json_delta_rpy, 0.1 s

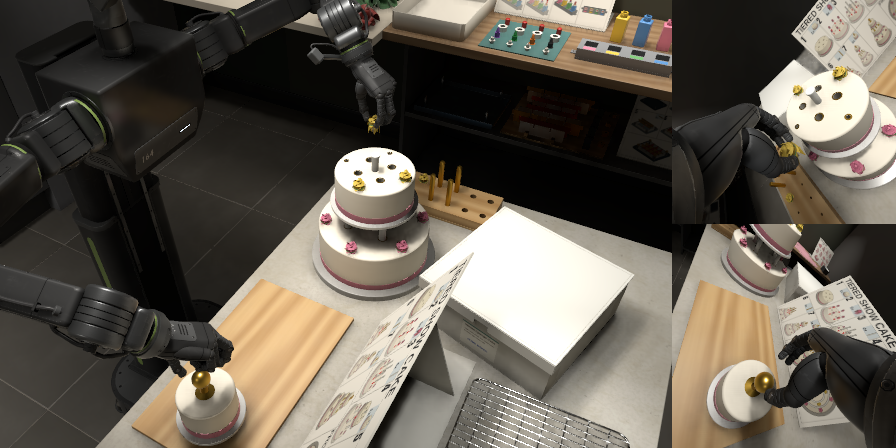R 501 -382 1058, 0 0 -100, 61 79 -1, 44, tips 13 11 104, 20 67 105, 5 68 105, -8 34 56, -18 32 50. L 513 184 1179, 0 0 -100, -97 24 0, 19, tips 12 -24 104, 20 -55 105, 5 -56 105, -9 -36 47, -18 -35 43. Base. Camera 949 -733 1811, -37 64 -67, 88 48 -2

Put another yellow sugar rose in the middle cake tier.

{"left": {"position": {"x": -3.0, "y": -18.8, "z": 0.7}, "rotation": {"roll": 0.0, "pitch": 0.1, "yaw": 2.9}, "grip": 0.05}}
